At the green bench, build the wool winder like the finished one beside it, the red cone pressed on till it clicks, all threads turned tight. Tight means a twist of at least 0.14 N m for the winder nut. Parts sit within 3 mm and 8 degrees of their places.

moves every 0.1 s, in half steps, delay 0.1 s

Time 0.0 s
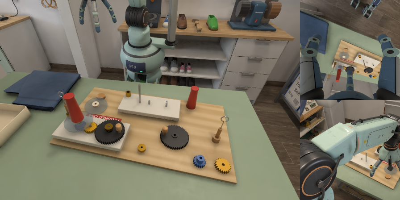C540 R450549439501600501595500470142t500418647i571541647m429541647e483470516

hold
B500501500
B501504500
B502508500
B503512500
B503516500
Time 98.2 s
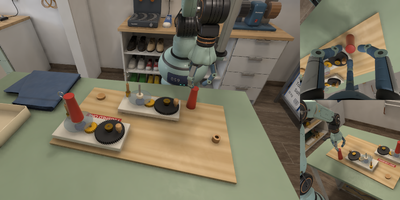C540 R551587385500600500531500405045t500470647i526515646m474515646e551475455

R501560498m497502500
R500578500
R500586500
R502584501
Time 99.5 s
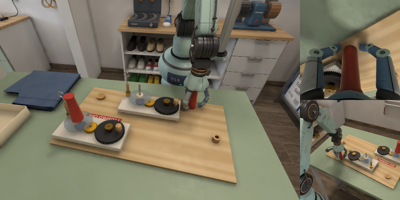C540 R551614385500600500531500405053t500466647i530517646m470517646e550483437

Rt500505500m504498500
Rt500505500i496498500m504498500
Rt500505500i496498500m504498500
Rt500505500m504498500
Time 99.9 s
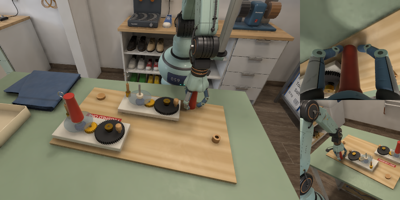C540 R551614384500600500531500405041t500473647i526515646m475515646e550483437

Rt500505500i496498500m504497500
Rt500500499i496498500m499500500
Rt500501500i500499500m501499500
R500496500t500508497i492495497m509494496
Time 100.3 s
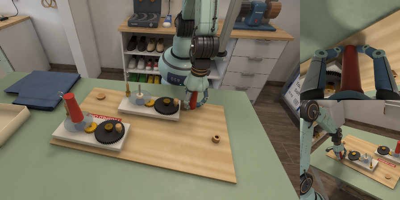C540 R551614384500600500531500405037t500475647i523514647m476514647e550483437

R497482500t500514495i487492494m517490493
R496462499t500514494i485491493m516490492
R487436500500502500500m515491493
R474416498500504500500i485491493m516490493
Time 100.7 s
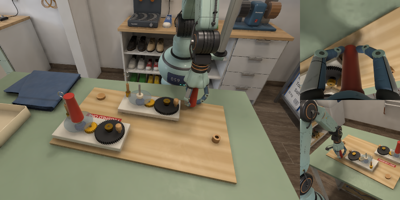C540 R550609384500600500531500405034t500477646i522513646m478513646e550482440

R454412495t500515494i483490491m518489491
R435418494500502500500t500516493i481489490m520487490
R419430495502504501500t500517492i480488489m521487489
R409444495502504501500
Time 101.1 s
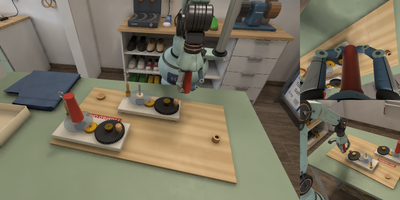C540 R539590384500600499529499404033t500477646i522513646m478513646e549476451

R403456493
R399466492502504501500
R394478491
R393486493500504503500
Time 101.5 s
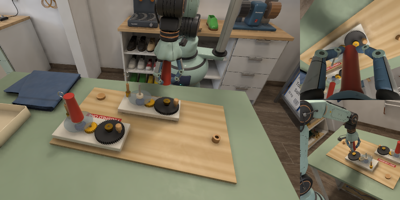C540 R518581382501600500526500404033t500477646i522513646m478513646e545476453

R405496494
R421504496499502502500
R445512497499502502500
R468516499
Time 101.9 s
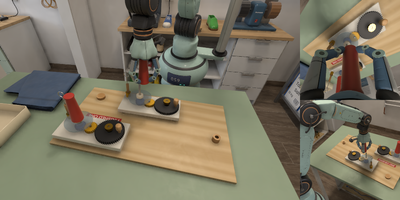C540 R500580381501600500525500403033t500477646i522513646m478513646e539479448

R487510498
R496504499
hold
hold
hold
